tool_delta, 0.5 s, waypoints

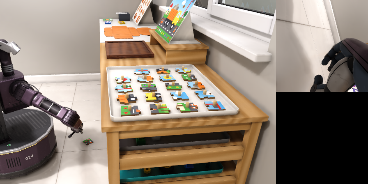R -419 1070 1542, 28 84 46, -54 -26 80, 12, tips 14 22 90, 15 57 92, 5 37 62, -8 34 56, -18 33 50. Base. Camera 1161, 1 43 90, 100 -2 0

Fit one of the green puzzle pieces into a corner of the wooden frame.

R527494509520540530500t500499500i499500499m500500499r500500500l500500499 B500500500
